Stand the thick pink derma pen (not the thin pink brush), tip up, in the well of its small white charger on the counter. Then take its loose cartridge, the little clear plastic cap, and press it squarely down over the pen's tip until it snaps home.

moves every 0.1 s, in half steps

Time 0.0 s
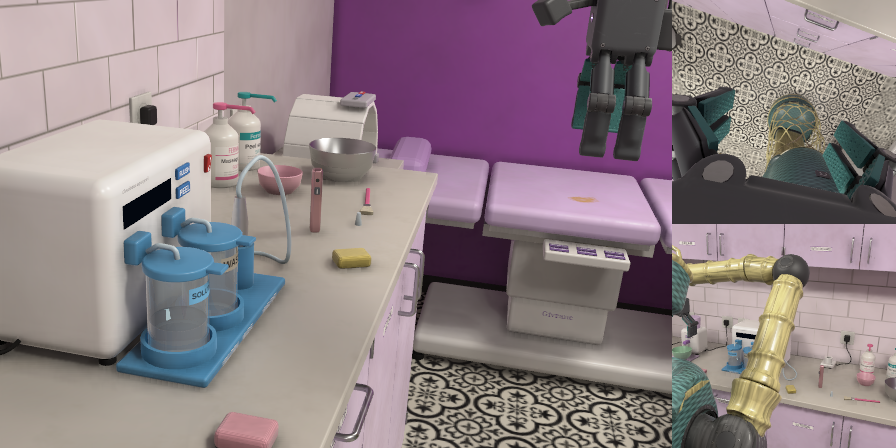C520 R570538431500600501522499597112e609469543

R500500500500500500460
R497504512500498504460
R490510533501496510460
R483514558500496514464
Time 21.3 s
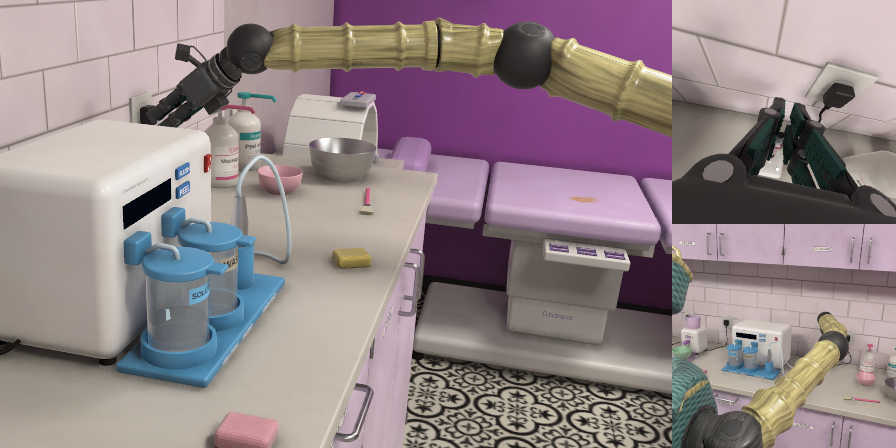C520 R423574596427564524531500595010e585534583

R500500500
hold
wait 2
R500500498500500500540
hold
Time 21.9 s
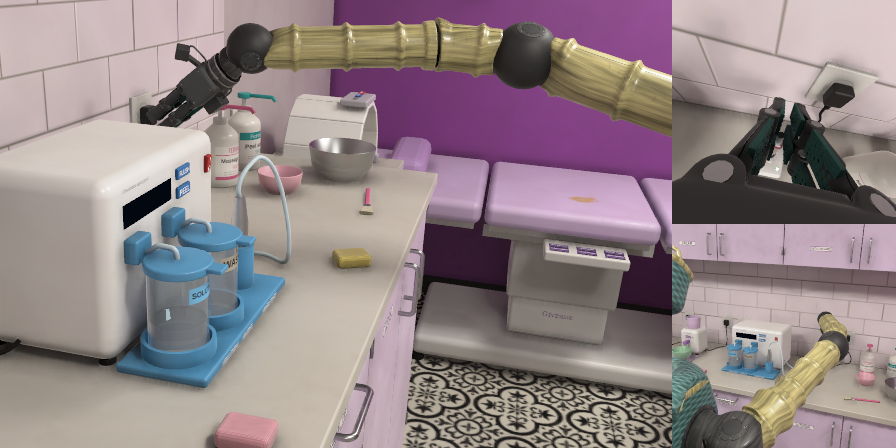C520 R423574596427564524531500595014e585534583

hold
hold
R502498498
R515498494500500498500
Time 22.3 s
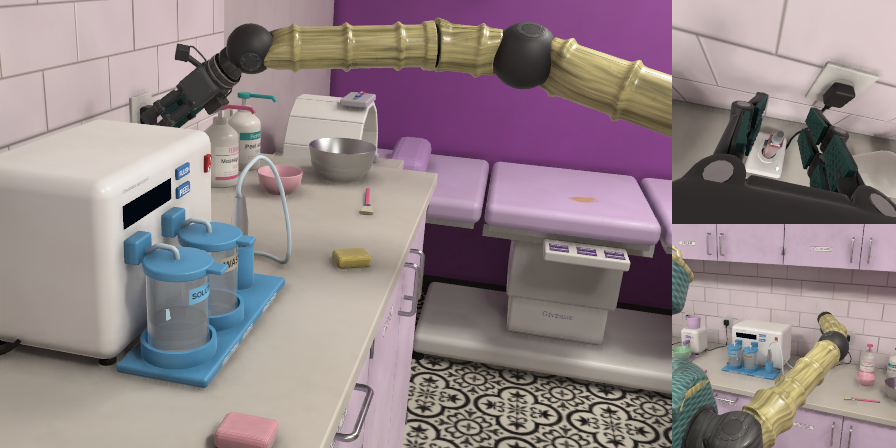C520 R423574596427564524531500595050e585534583

R532496488
R553490482
R569486478
R584482474
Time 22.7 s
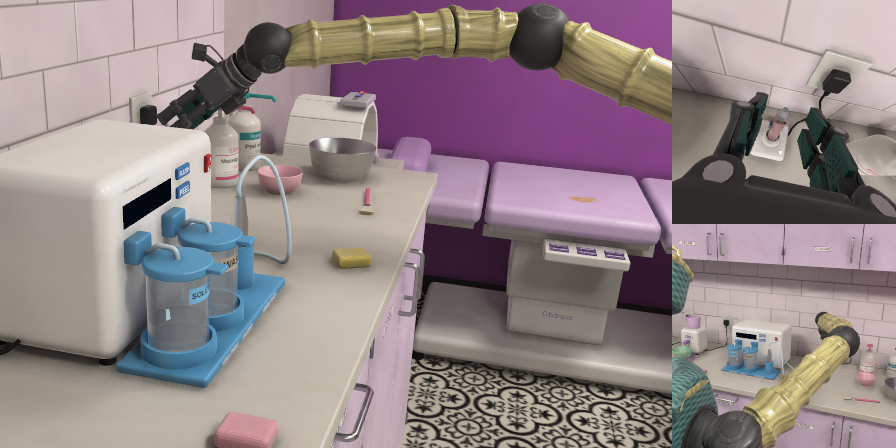C520 R433573593427564524531500595050e594525592

R593480469
R591480469
R580482474
R561486479
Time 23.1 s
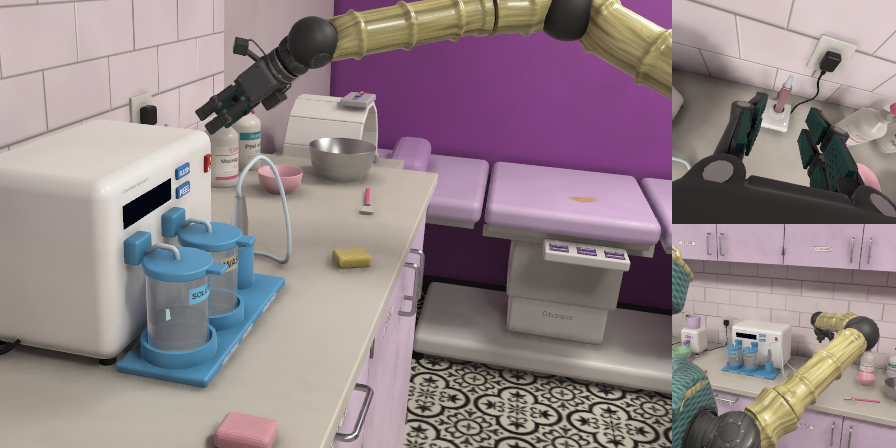C520 R452569587427563524531500595050e609513603

R544492485
R526496489
hold
hold
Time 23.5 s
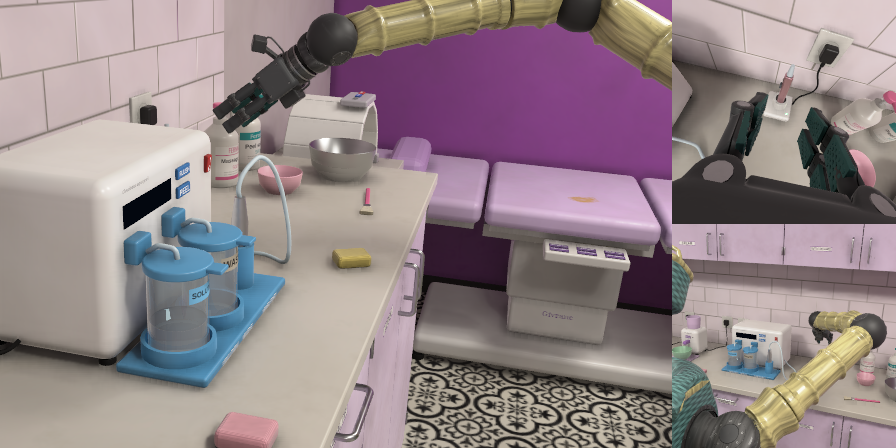C520 R459567585427564524531500595050e613510606

hold
hold
hold
hold
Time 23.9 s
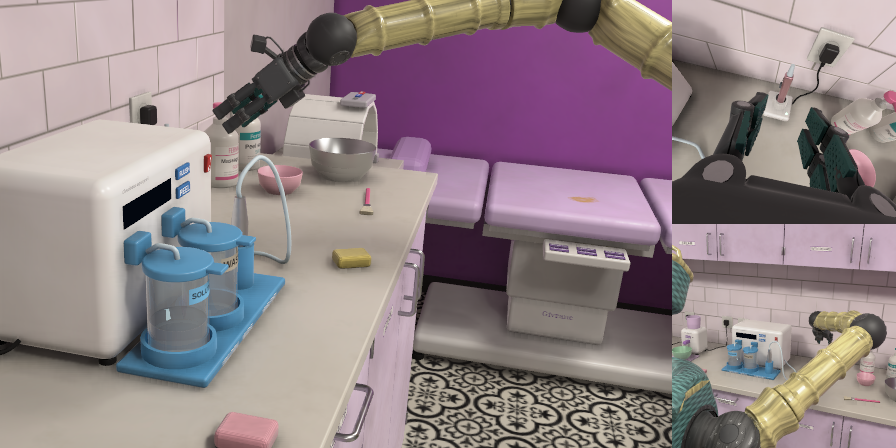C520 R459568585427564524531500595050e613511606

R500500500
hold
hold
hold
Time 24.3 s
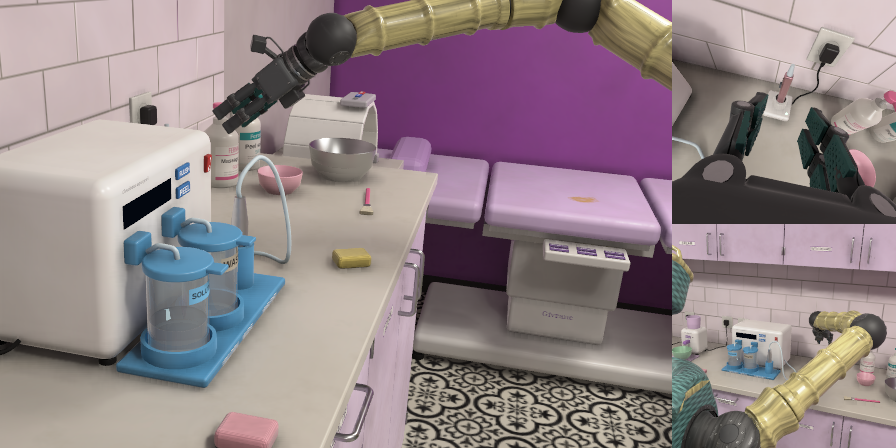C520 R459568585427564524531500595050e613511606

hold
hold
hold
hold
R500498498
done
